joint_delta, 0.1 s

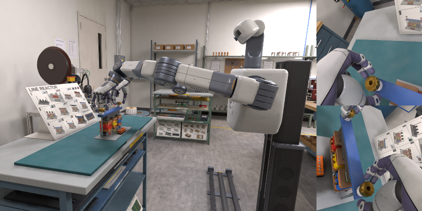R joints 85 16 -54 43 79 -77 -30, 747 -121 1030, 0 0 -100, 62 78 0, 38, tips 15 20 124, 24 73 125, 6 73 125, -10 40 66, -22 39 59. L joints 103 0 -105 40 73 -87 85, 749 91 1031, 0 1 -100, -68 -73 0, 38, tips 15 -20 124, 24 -73 125, 6 -73 125, -10 -41 66, -22 -39 60. Torso joints 647. Base. Camera 277 977 1223, 20 -96 -18, -98 -21 2

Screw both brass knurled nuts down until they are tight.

R500500500500500500500495t500505500i500495500m500494500r500500499l500500500 L500500500501500500500494t500495500i500505500m500506500r500500500l500500500 B500500500
